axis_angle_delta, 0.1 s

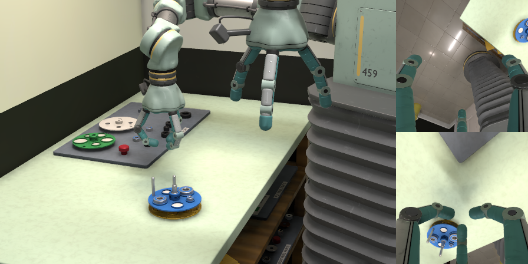R 357 -405 886, 0 1 -100, -75 66 0, 27, tips 0 -22 132, 19 11 133, -19 11 133. L 517 44 1122, 0 0 -100, 0 -100 0, 142, tips 0 82 147, 71 -41 147, -71 -41 147. Base. Camera 1269 656 1430, -65 -68 -34, -72 69 -1

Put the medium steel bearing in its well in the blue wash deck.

right position: -2.9 -7.1 -1.5; rotation: -0.03 0.01 -1.00 8.0; gripper: 2.8; thumb: 0.0 0.0 0.0; index: 0.0 0.0 0.0; middle: 0.0 0.0 0.0
left position: 0.0 0.0 0.0
base: 0.0 0.0 0.0
